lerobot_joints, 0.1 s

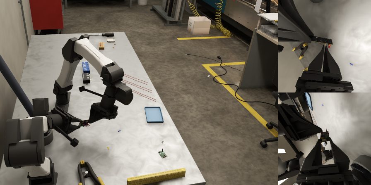R joints 94 -34 158 0 127 -59, 173 -41 111, 55 70 -45, -40 -25 -88, 29. L joints 49 27 81 75 63 11, 220 -10 103, -37 -27 -89, 52 73 -44, 4. Camera 275 -1005 865, 13 84 -53, 99 -12 5
{"right_j1.pos": 94.5, "right_j2.pos": -34.2, "right_j3.pos": 158.5, "right_j4.pos": -0.1, "right_j5.pos": 127.2, "right_j6.pos": -58.5, "right_grip.pos": 38, "left_j1.pos": 48.7, "left_j2.pos": 27.0, "left_j3.pos": 80.7, "left_j4.pos": 74.9, "left_j5.pos": 63.0, "left_j6.pos": 10.8, "left_grip.pos": 5}

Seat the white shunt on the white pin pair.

{"right_j1.pos": 94.4, "right_j2.pos": -34.2, "right_j3.pos": 158.5, "right_j4.pos": -0.1, "right_j5.pos": 127.2, "right_j6.pos": -58.6, "right_grip.pos": 25, "left_j1.pos": 48.7, "left_j2.pos": 27.0, "left_j3.pos": 80.8, "left_j4.pos": 75.4, "left_j5.pos": 62.9, "left_j6.pos": 10.9, "left_grip.pos": 0}
